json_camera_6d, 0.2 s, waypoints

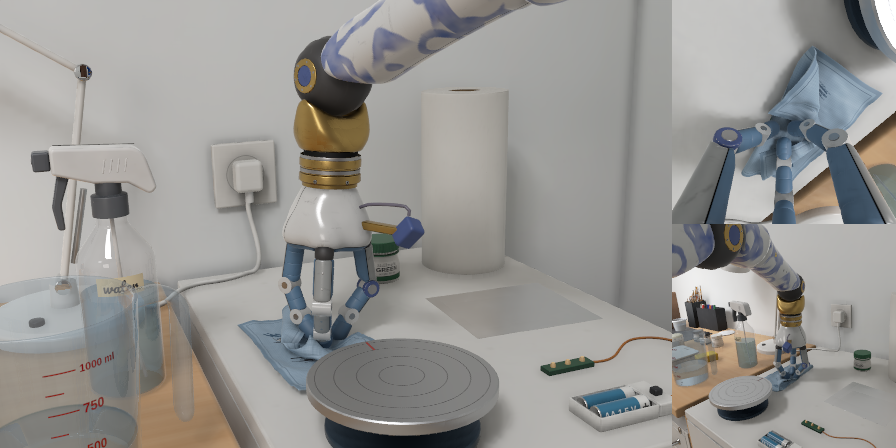R -12 107 766, -4 98 21, -90 6 -44, 12, tips 0 -15 146, 12 7 147, -12 7 146. Camera 308, -3 -97 -25
{"arm": {"position": [-0.012, 0.107, 0.766], "rotation": [0.440, 0.208, -0.874, -0.897, 0.062, -0.437], "gripper": 0.012, "thumb": [0.000, -0.015, 0.146], "index": [0.012, 0.007, 0.147], "middle": [-0.012, 0.007, 0.146]}}

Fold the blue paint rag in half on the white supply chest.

{"arm": {"position": [-0.016, 0.108, 0.765], "rotation": [0.440, 0.208, -0.874, -0.897, 0.062, -0.437], "gripper": 0.023, "thumb": [0.000, -0.024, 0.147], "index": [0.017, 0.010, 0.146], "middle": [-0.017, 0.010, 0.146]}}
